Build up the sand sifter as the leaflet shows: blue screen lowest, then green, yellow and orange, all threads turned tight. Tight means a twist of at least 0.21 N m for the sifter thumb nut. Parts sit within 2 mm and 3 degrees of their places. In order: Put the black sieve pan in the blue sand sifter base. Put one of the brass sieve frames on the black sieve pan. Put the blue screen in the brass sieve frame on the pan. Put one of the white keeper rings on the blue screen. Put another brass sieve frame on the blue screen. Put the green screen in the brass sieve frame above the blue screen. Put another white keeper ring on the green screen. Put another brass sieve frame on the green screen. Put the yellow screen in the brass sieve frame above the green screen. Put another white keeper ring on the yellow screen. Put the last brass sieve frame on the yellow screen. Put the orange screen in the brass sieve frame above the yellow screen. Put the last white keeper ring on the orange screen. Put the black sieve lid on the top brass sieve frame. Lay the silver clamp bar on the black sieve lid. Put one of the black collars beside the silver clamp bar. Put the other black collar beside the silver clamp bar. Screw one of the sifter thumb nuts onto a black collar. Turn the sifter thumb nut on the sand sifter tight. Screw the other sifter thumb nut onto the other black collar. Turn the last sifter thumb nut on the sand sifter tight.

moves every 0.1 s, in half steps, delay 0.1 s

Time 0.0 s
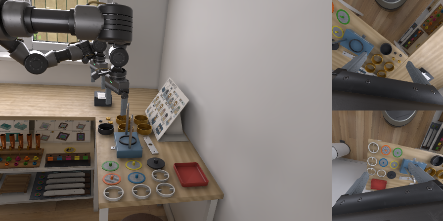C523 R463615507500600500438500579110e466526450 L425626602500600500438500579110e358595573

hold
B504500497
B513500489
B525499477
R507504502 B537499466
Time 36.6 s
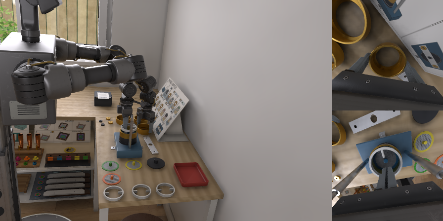C523 R468669571500600500524500403003e477574517 L492696624500600500575500434090e442591631

R499512501500502500500
R500512500
R500512500
R500512500
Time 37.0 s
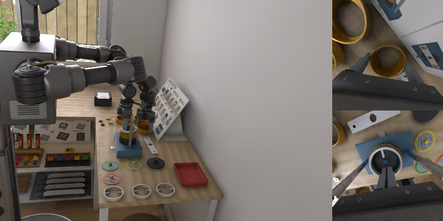C523 R468671572500600500523500403003e476576517 L492696624500600500575500434090e442591631

R500512500
R500512500
R500512500
R499512499
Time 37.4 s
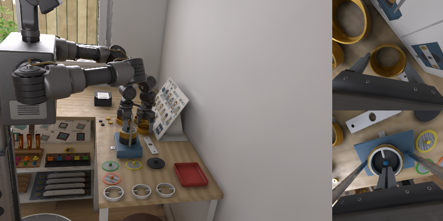C523 R468673572500600500523500403003e476577518 L492696624500600500575500434090e442591631

R499512499
R500510500
R500508500
R500506500
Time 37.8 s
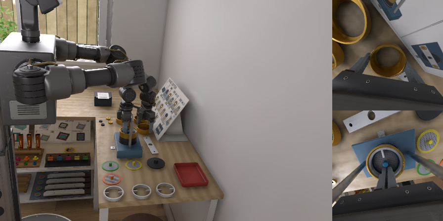C523 R468676572500600500523500403003e476579518 L492696624500600500575500434090e441591632

hold
hold
R500502500500500500510
hold
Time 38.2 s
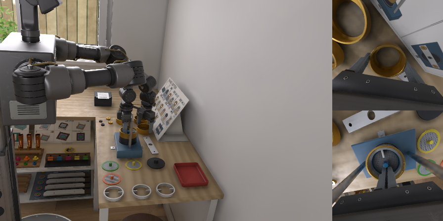C523 R468677572500600500523500403003e476580518 L492696624500600500575500434090e442591631

hold
hold
R500494500
R499478499
R501456499
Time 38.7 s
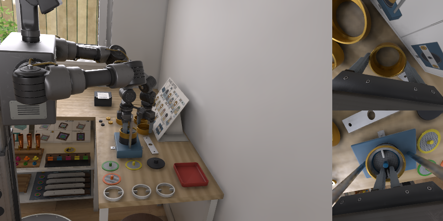C523 R468677572500600500523500403013e476580518 L492696624500600500575500434090e442591632

R509428498
R524414494 L500496500
R551416485 L500480500
R574436472 L502456493
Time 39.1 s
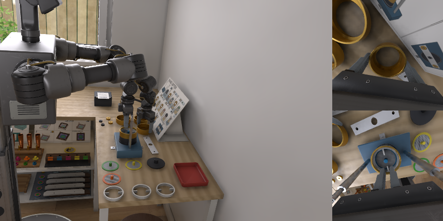C523 R470664571500600500523500403013e477571515 L492696624500600500575500434090e441591632

R592462453 L506430476500498500500e501446504
R597488438 L506414455500496500500e504434499
R591510425e540494433 L508410434500494500500
R585522417 L505416418501492501500
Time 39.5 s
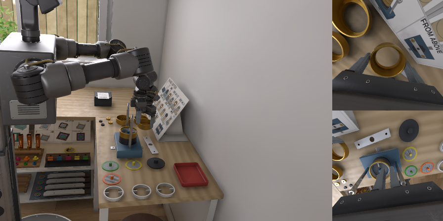C523 R486656563500600500523500403013e483564506 L493684620501600500576500435090e441582633

R575530413 L504426408500490503500
R567538406500498500503 L499434402499488501500
R560542402 L495440398500488500500
R553546400 L485444396500488500500
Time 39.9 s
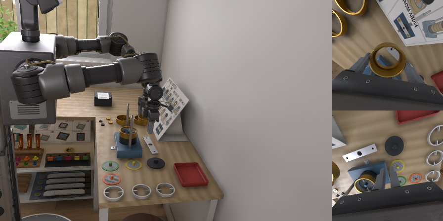C523 R502661546500600500524500403013e491566491 L494669603500600500581500441090e444572627

R547546400 L472454396500488500500
R540548398 L458462401499490501500e512474468
R538548397e516518419 L437478414499494501500e506464476
R532548394 L422498433499496501500e502480487
